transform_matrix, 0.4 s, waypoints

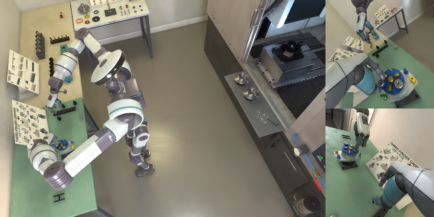R 542 -268 191, -1 0 -100, 83 56 -1, 19, tips 22 30 153, 22 86 155, 9 54 92. L 586 29 157, 2 0 -100, -1 100 0, 2, tips 9 -41 154, 36 -71 155, 9 -56 86. Base. Camera -76 993 1805, -11 -52 -84, -96 28 -5
right matrix: -0.558 0.830 -0.006 0.542 0.830 0.558 -0.003 -0.268 0.001 -0.006 -1.000 0.191; gripper: 0.019; thumb: 0.022 0.030 0.153; index: 0.022 0.086 0.155; middle: 0.009 0.054 0.092
left matrix: -1.000 -0.014 0.018 0.586 -0.014 1.000 0.004 0.029 -0.018 0.003 -1.000 0.157; gripper: 0.002; thumb: 0.009 -0.041 0.154; index: 0.036 -0.071 0.155; middle: 0.009 -0.056 0.086
base: 0.000 0.000 0.000

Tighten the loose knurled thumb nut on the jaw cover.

right matrix: -0.558 0.830 -0.006 0.543 0.830 0.558 -0.003 -0.269 0.001 -0.007 -1.000 0.192; gripper: 0.018; index: 0.022 0.085 0.155
left matrix: -1.000 -0.014 0.014 0.587 -0.014 1.000 -0.001 0.029 -0.014 -0.001 -1.000 0.157; thumb: 0.004 -0.041 0.153; index: 0.041 -0.073 0.155
